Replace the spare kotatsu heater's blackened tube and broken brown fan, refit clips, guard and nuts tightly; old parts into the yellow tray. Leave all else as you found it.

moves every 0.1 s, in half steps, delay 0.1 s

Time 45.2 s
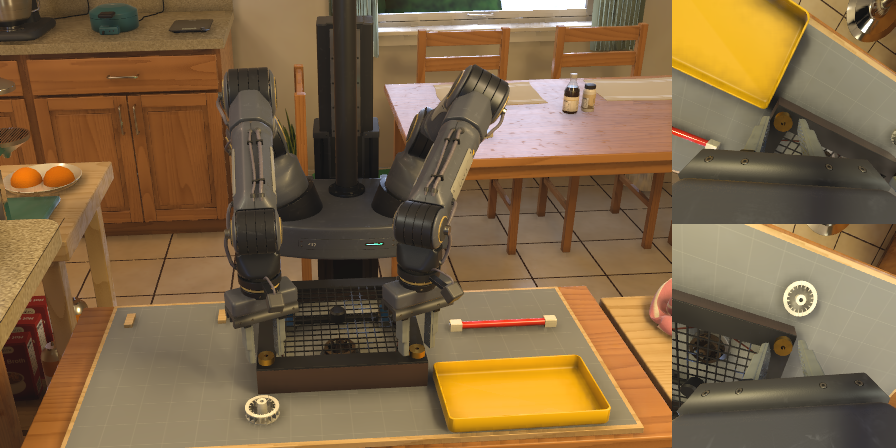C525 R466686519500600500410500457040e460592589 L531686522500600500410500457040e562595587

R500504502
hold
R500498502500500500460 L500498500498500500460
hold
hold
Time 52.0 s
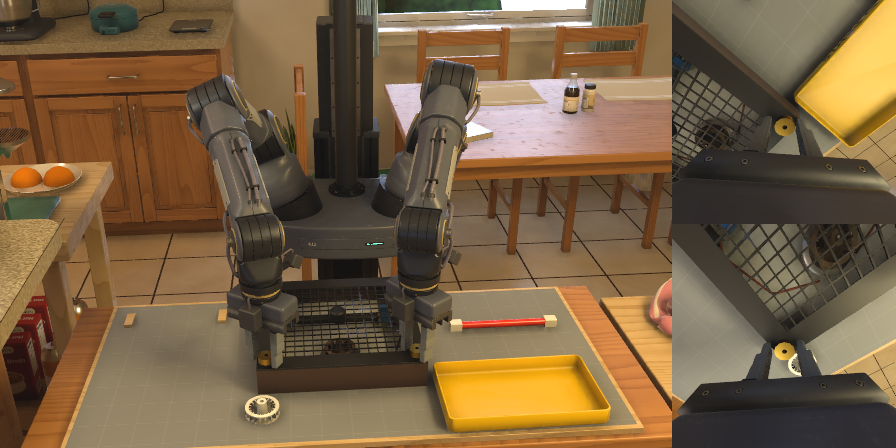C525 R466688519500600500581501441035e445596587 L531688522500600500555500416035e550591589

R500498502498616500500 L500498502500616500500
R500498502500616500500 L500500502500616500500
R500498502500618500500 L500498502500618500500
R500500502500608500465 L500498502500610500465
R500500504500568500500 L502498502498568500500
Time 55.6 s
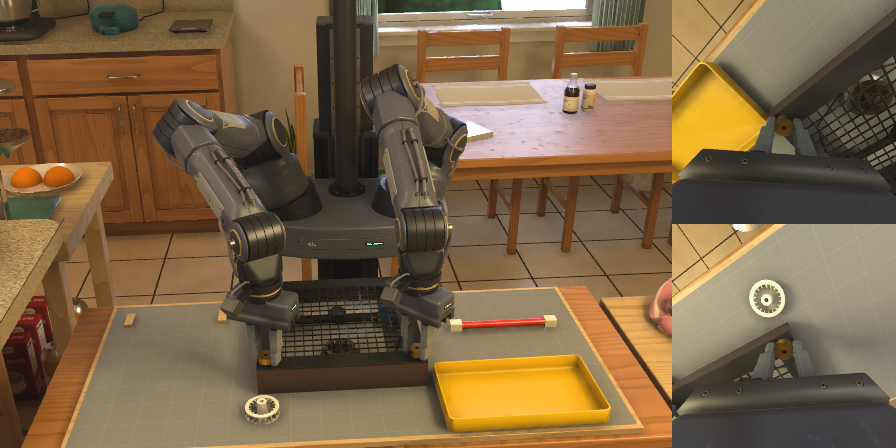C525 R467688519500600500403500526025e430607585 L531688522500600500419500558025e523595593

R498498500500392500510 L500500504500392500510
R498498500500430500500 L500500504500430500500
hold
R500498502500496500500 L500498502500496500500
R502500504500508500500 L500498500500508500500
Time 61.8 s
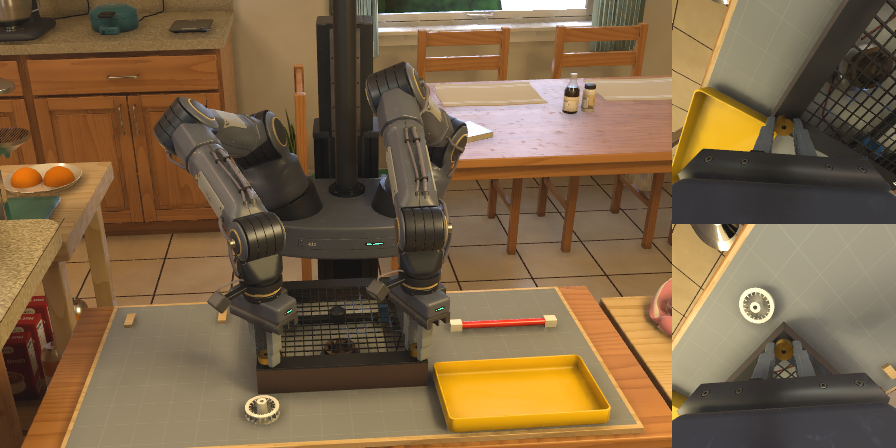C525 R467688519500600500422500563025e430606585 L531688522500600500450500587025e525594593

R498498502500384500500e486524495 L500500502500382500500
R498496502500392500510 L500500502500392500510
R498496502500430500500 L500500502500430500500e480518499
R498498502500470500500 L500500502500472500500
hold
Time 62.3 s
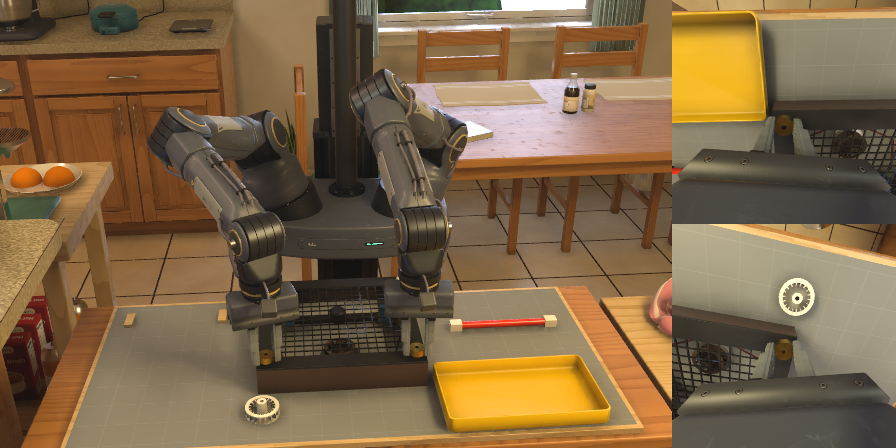C525 R467688519500600500406500466025e427610585 L531688522500600500400500502025e518598594

R502498502
L502498502
R504498502500510500500 L502498502498508500500
R502498502500548500500 L500498502498548500500
R502498502500590500500 L500498502500592500500
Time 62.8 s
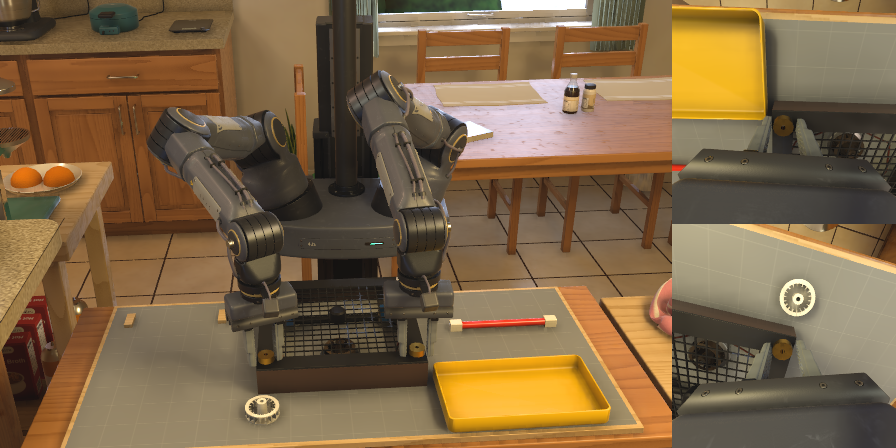C525 R466688519500600500406500465035e427610585 L531688522500600500400500502035e518598594

R500498502500614502500 L502498502500614500500
R500498502500618502500 L502498502500616500500
R502498502500620500500e512490501 L502498502500618500500
R500498502500618500500 L500498502500618500500
R500498502500618500500 L500498502500620500500
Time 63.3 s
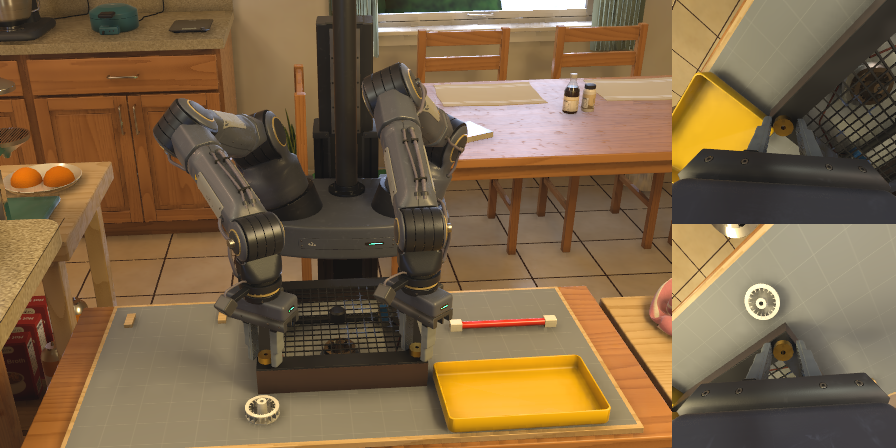C525 R466688519500600500417500556035e430606585 L531688522500600500443500582035e525594593

R502498502498620500500 L500498502500620500500
R500498502500618500500 L502498502500618500500
R500498504500618500500e516492499 L500498502500618500500e528498492
R500498502500618502500 L500498502500618500500
R502498502500620500500 L500498502500618500500
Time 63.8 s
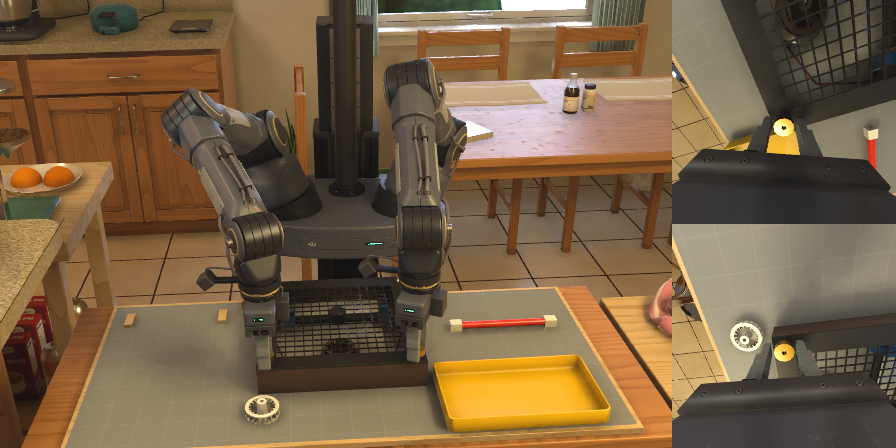C525 R466688519500600500509500600035e434602586 L531688522500600500545500589035e533591592

R502496502500620500500 L502498502500620500500
R500498502500620500500 L500500502500620500500
R500498502500620500500 L500498502500620500500
R500498502500618500500e518494499 L500498502500616500500
R500498504500618500500 L500498502500618500500
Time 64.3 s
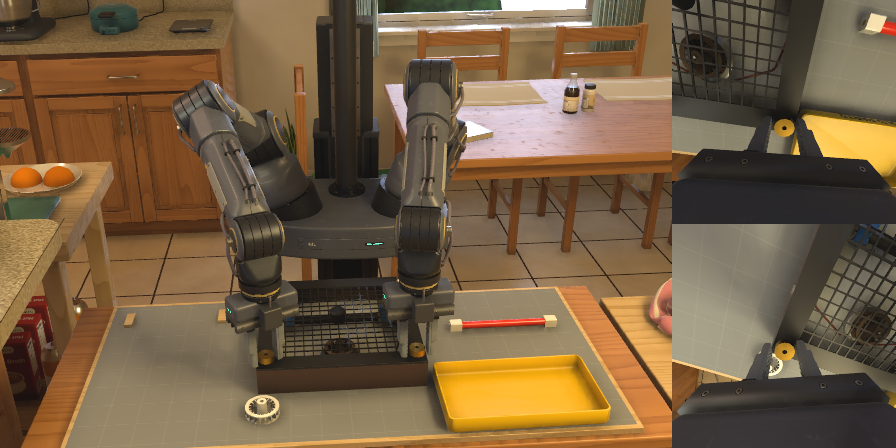C525 R466688519500600500588500548035e440598587 L531688522500600500599500513035e542590590

R500500502500620500500 L500498502500620500500
R500500502500620500500 L502498502500620500500
R502498502500620500500 L500498502500618500500
R500498502500620500500 L500500502500618500500
R500498502500612500465 L500500502500612500465
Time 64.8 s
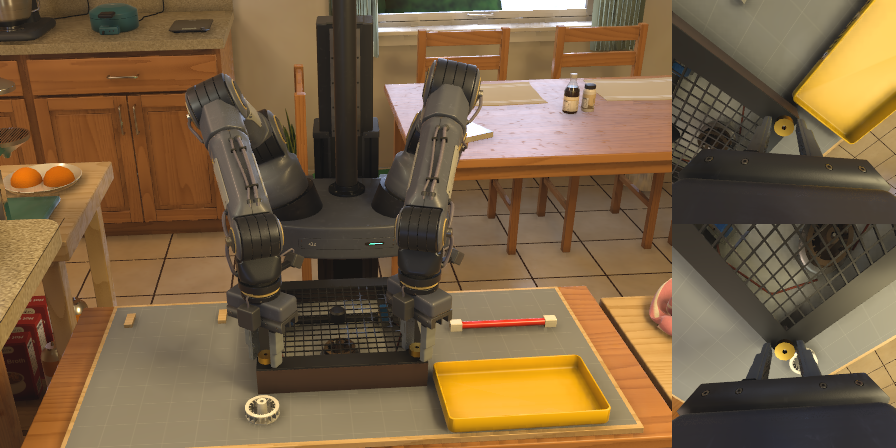C525 R466688519500600500579500438035e445596587 L531688522500600500551500414035e551591589

R500498502500572500500 L500498502500572500500
L500498502500526500500
hold
hold
hold
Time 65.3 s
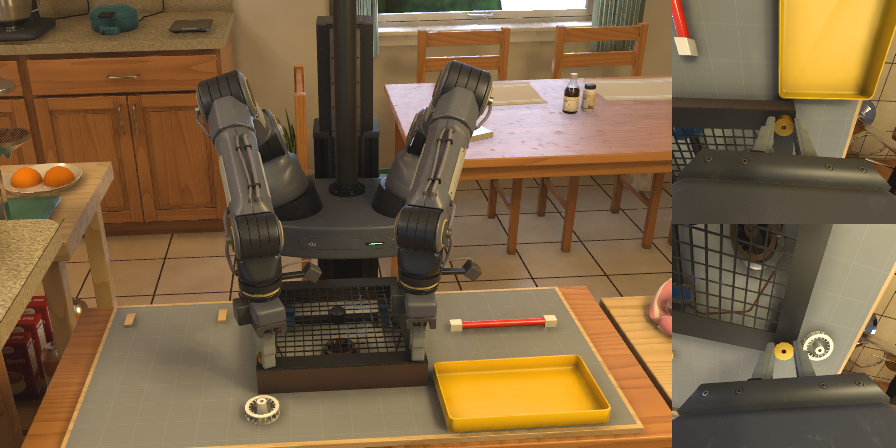C525 R467688519500600500536500407025e449594588 L531688522500600500500500400026e555592588

hold
hold
R500498502500454500500 L500500502500452500500e480498501
R500498502500406500500 L500500502500406500500
R500498502500384500500e470516494 L500500502500384500500
R498498504500380500500 L500500502500382500500
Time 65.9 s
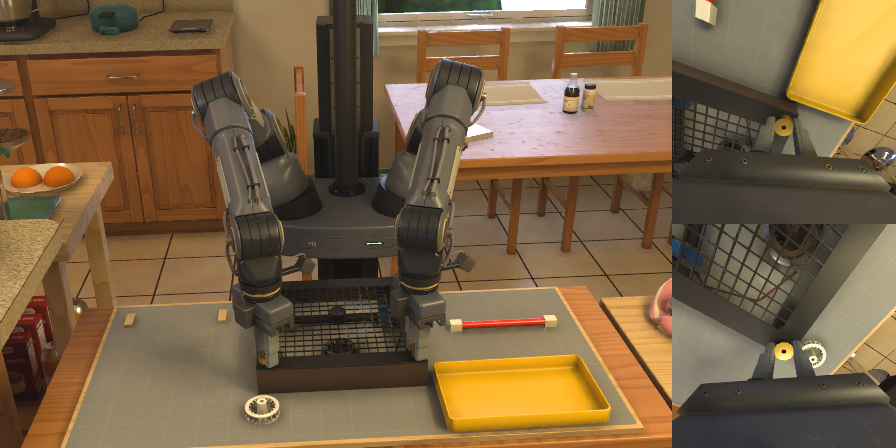C525 R467688519500600500571500430025e447595588 L531688522500600500541500409025e552591588

R498498504500380500500 L500500504500380500500
R498498504500382500500 L500500504500382500500
R498498504500380500500 L500500504500380500500
R498498504500384500500 L500500504500384500500
R498498504500382500500 L500500504500380500500
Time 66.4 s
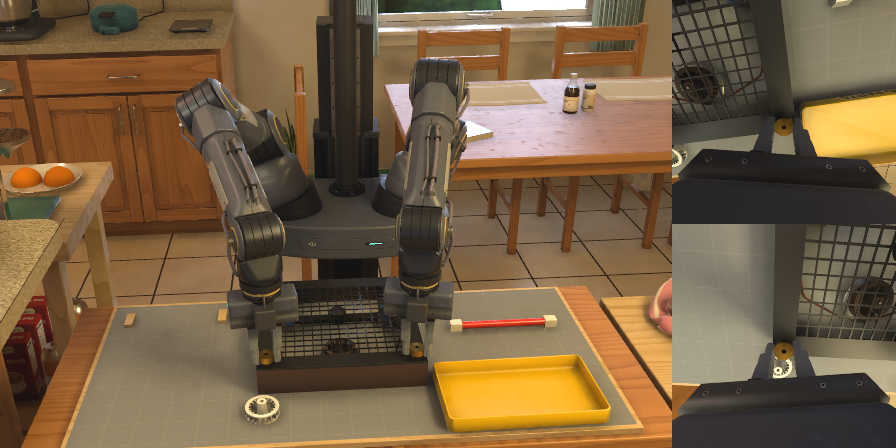C525 R467688519500600500595500530025e440598587 L531687522500600500600500493025e544590590

R498498504500382500500 L500500504500382500500
R498498502500380500500 L500500504500382500500
R498498502500380500500e478524493 L500500504500380500500
R498498502500380500500 L500500504500380500500
R498498502500382500500 L498500504500380500500
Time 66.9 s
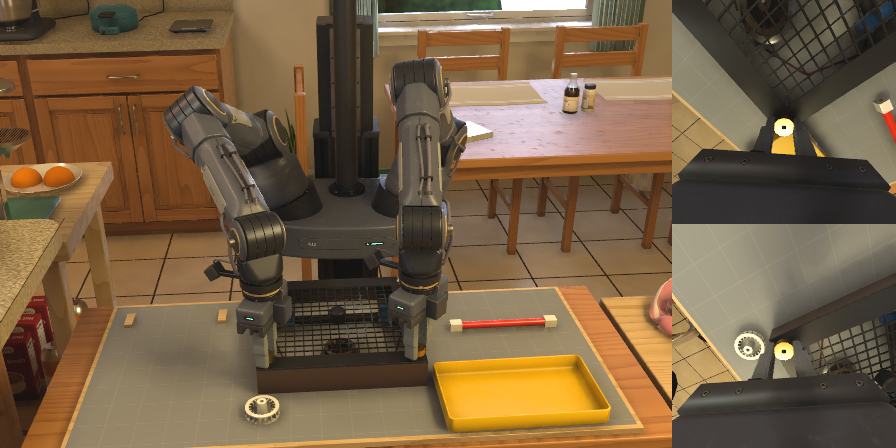C525 R467688519500600500520500598025e435602586 L531687522500600500554500584025e535590592

R498498502500382500500 L498500504500382500500
R498498502500382500500 L500500504500384500500e462518500
R498498502500380500500 L500500504500380502500
R498498502500384500500 L500500502500384500500
R498498502500380500500 L500500502500380500500
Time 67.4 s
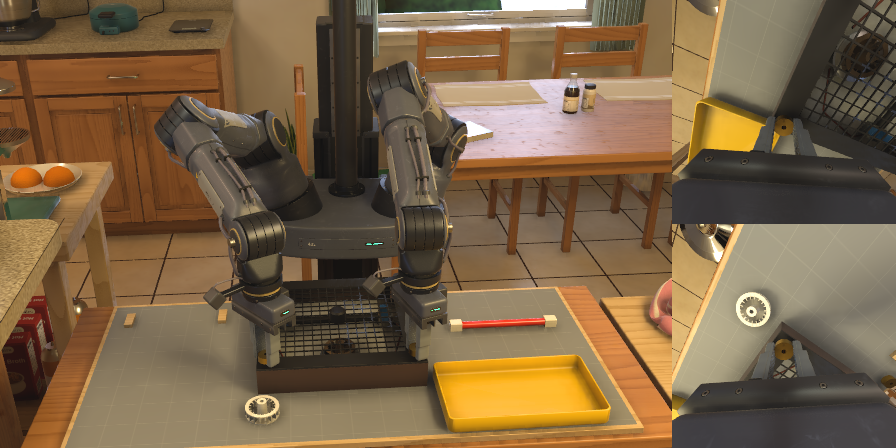C525 R467687519500600500424500564025e431606586 L531687522500600500452500588025e526593593

R498498502500382500500 L500500502500382500500
R498498502500380500500e486524495 L500500502500380500500
R498498502500388500510 L500500502500388500510
R498498502500430500500 L500500502500430500500
R498498502500472500500 L500500502500472500500
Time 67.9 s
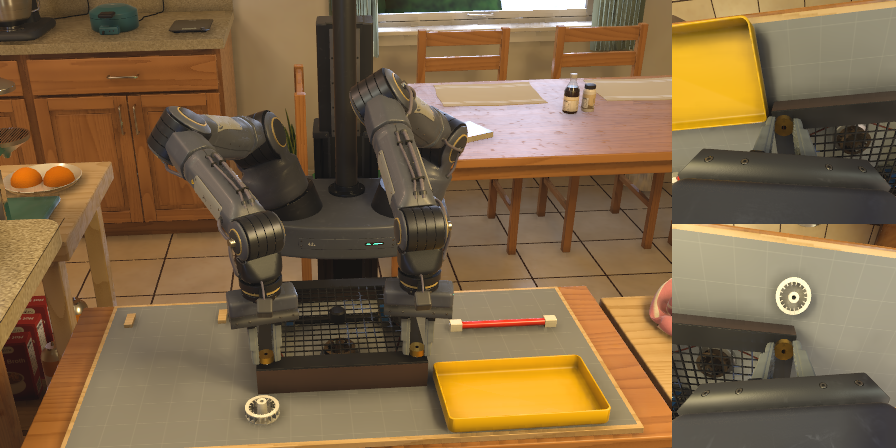C525 R467687519500600500405500469025e427610585 L531687522500600500400500506025e519597594

hold
hold
R502498502
R504498502500510500500 L500498502500508500500
R504498502500548500500 L500498502500548500500
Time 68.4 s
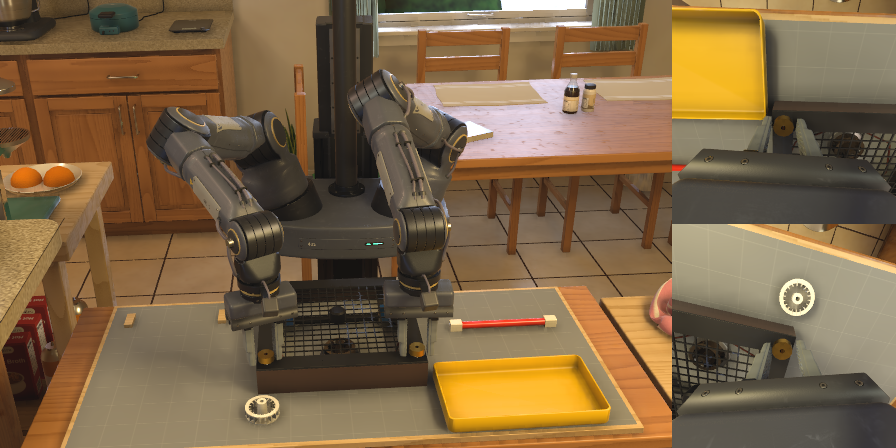C525 R466687519500600500406500465035e427610585 L531688522500600500400500501035e518598594

R502498502500590500500 L500498502500592500500
R500498502500612502500 L502498502500612500500e524490494
R500498502500618502500 L502498502500616502500
R502498502500618500500e512492499 L502498502500618502500
R500498502500620500500 L502498502500622500500
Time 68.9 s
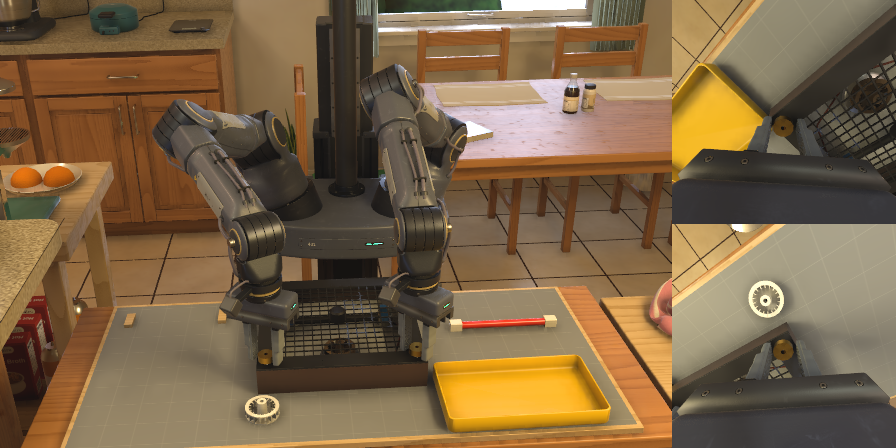C525 R466687519500600500412500548035e430607585 L531688522500600500435500576035e523595593

R500498502500618500500 L500498502498618500500
R500498502500618500500 L500498502500616500500
R500498502500618500500 L502498502500618500500
R502498502500620502500 L500498502500620500500
R502500502500618502500e518492501 L500498502500618500500
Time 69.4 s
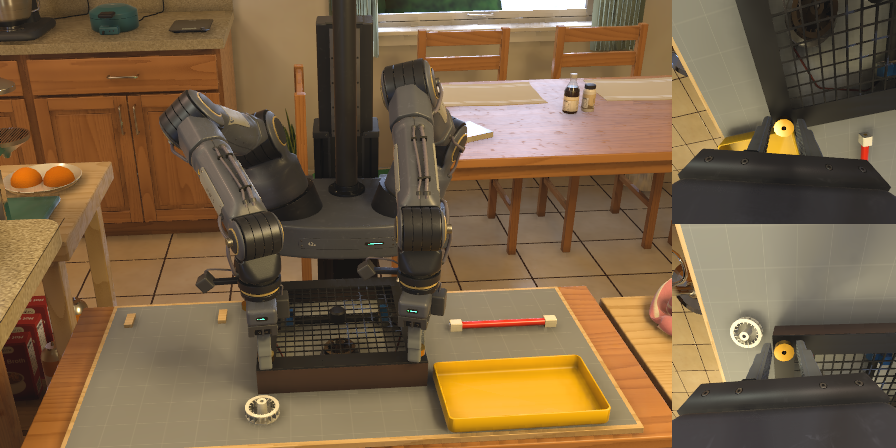C525 R466687519500600500499500600035e433603586 L531687522500600500536500593035e532591592

R502498502498620500500 L500498502500620500500
R498498502500618500500 L500498502500618500500
R500498502500618500500 L502500504500616500500
R500498502500618500500 L500500502500618500500e528502492
R500498504500620500500 L500498502500620500500
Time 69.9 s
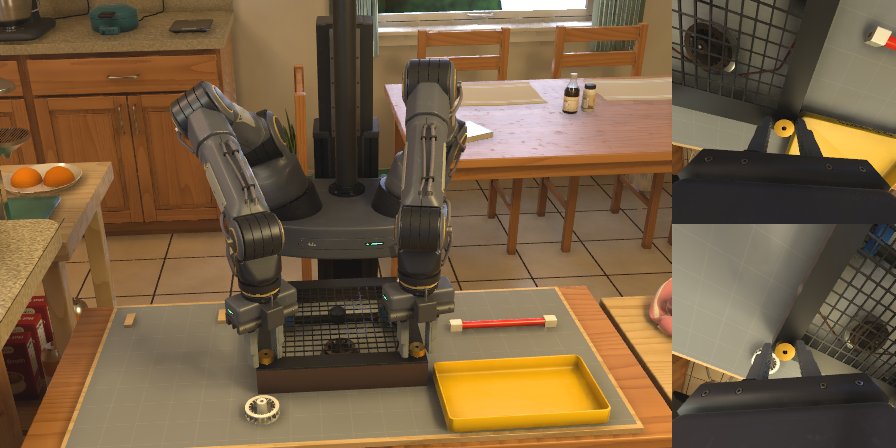C525 R466688519500600500588500548035e438599587 L531688523500600500599500512035e541590591

R500498504500618500500 L500498502500616500500
R502500502500620500500e520496501 L500498502500620500500
R500498502500620500500 L500498502500620500500
R500498502500618500500 L500498502500618500500
R500498502500618500500 L502498502500618500500
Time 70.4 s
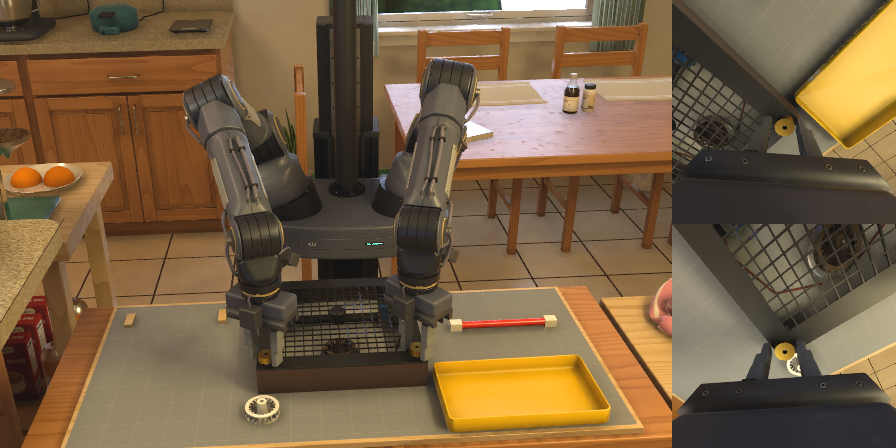C525 R466688519500600500584500445035e444596587 L531687523500600500558500419035e549590589

R500498502500608502465 L502498502500608500465
R500498502500572502500 L500498502500572500500
R500498502500528500500 L500500502500528500500
hold
hold
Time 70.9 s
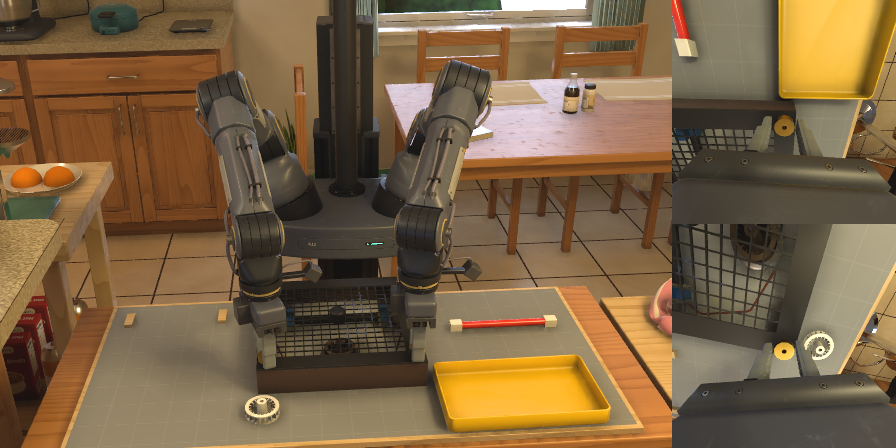C525 R466687519500600500535500406026e449594588 L531688523500600500499500400028e555592588

hold
hold
hold
R500498502500454500500 L498498502500454500500
R500498502500408500500 L498498502500408500500
R500498502500386500500 L498498502500386500500
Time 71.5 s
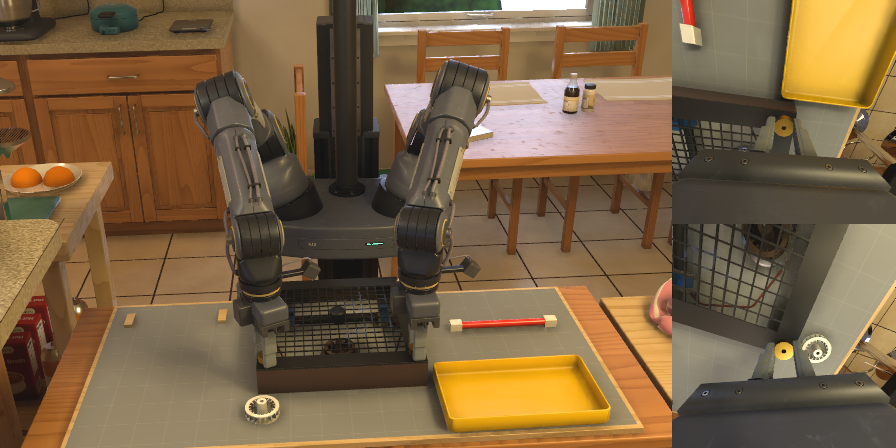C525 R466687519500600500554500416025e448595588 L531688522500600500520500402025e554592588

R500498504500382500500e470516494 L498498502500384500500e464496504
R500498504500384500500 L500498502500386500500
R500498504500382500500 L500498502500384500500
R500498504500384500500 L500498502500386500500
R498498504502382500500 L500498502500384500500
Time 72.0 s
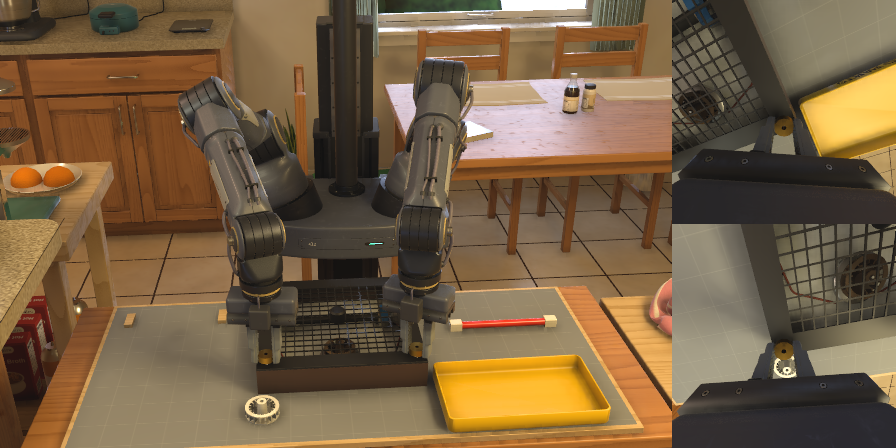C525 R467687519500600500600500506025e441597587 L531687522500600500595500468025e546590590

R498498504502386500500 L500498502500386500500
R498498504500384500500 L500498502500386500500
R498498504500382500500 L500498502500384500500
R498498504502386500500 L500498502500386500500
R498498502502384500500e480524493 L500498502500384500500e460510505
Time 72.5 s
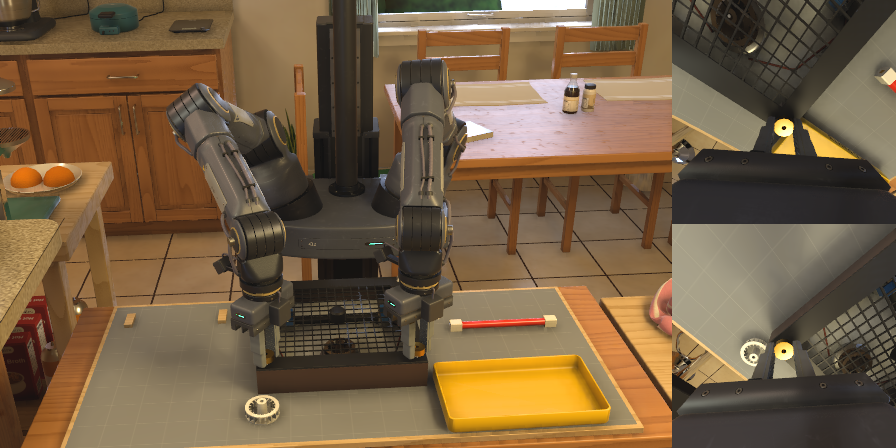C525 R467687519500600499545501589025e436600586 L531687522500600500576500565025e538590591

R498498502502386500500 L500498502500388500500
R496498502500384500500 L500498502500386500500
R496498502500386500500 L500498502500388500500
R498498502500384500500 L500498504500386500500
R498498502500386500500 L500498504500386500500
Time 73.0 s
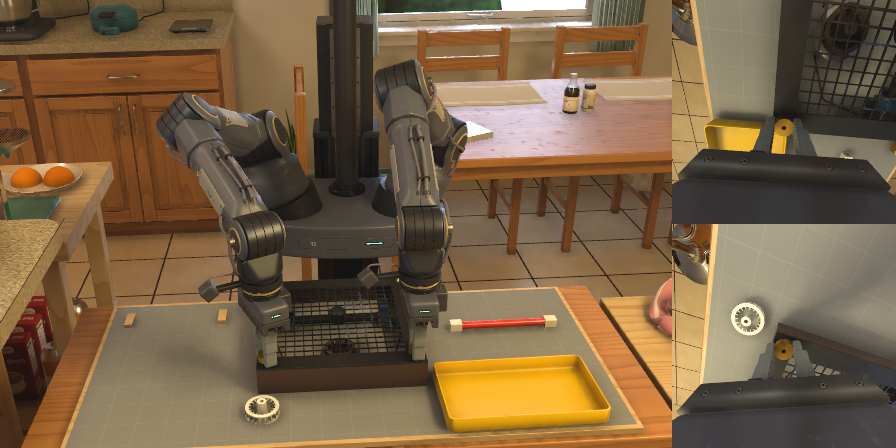C525 R467687519500600500455500589025e431604586 L531687522500600500494500600025e528592593

R498498502500384500500e488524495 L500498504500384500500
R498498500500394502500 L500498502500386500500
R498498500500430500500 L500500502500386500500
L500498502500394500500
R498494500498496500500 L500496502500432500500
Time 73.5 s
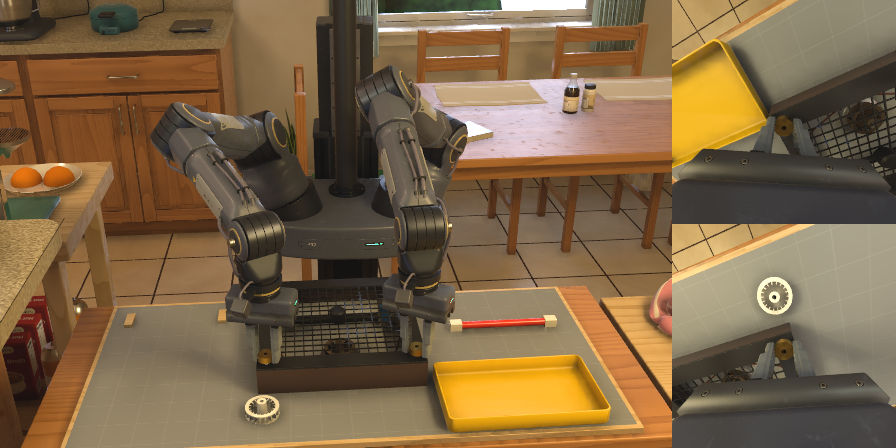C525 R467687519500600501401500517025e429608585 L531687522500600500407500537025e521596594

R500492500 L500492502500472500500
R500492500 L500492502
hold
hold
hold
R500486502 L500492502
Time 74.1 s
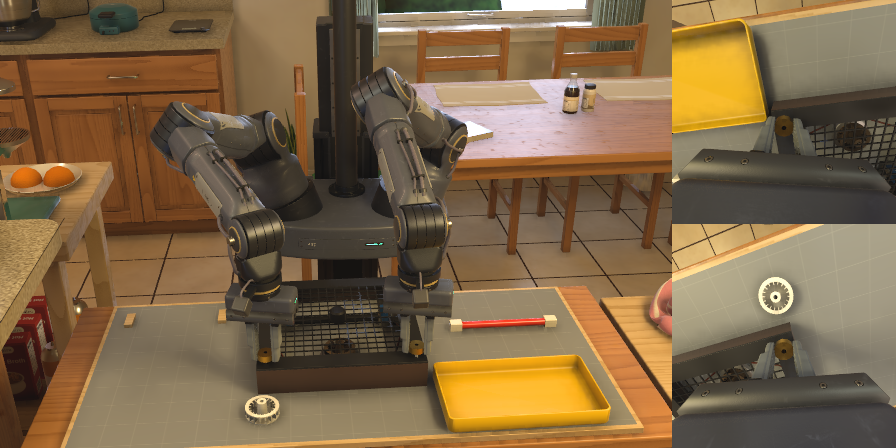C525 R466687519500600500401500516025e428608585 L531686522500600500401500517025e519597594

R498476504 L502484504
R489474515500500500500 L502480504500502500500
R480484533500498500500 L506482506500506500500
R462496559500494500500 L515488513500516500500
R445506580500492500500 L526496524500526500500
